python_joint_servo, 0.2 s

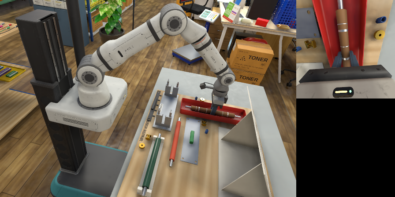R joints -15 48 88 0 44 14, 647 162 31, 0 0 -100, -1 100 0, 24. Torso joints 484. Base. Camera 439 -695 733, -13 77 -63, 97 23 7
arm.servo_j([-0.268, 0.838, 1.534, 0.005, 0.765, 0.251])
arm.gripper.move(0.024)
torso.move(0.484)
base.move(0.000, 0.000, 0.000)

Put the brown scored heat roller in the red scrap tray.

arm.servo_j([-0.268, 0.839, 1.533, 0.005, 0.765, 0.251])
arm.gripper.move(0.036)
